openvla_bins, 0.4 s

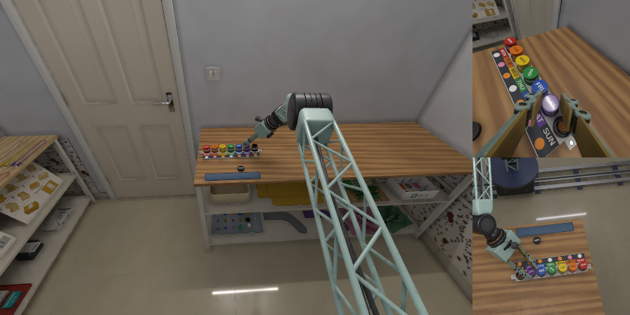R 74 -100 1401, -51 39 77, 59 -50 64, 41. Camera 870, 0 -78 -62

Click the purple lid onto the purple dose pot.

128 133 132 123 135 121 46
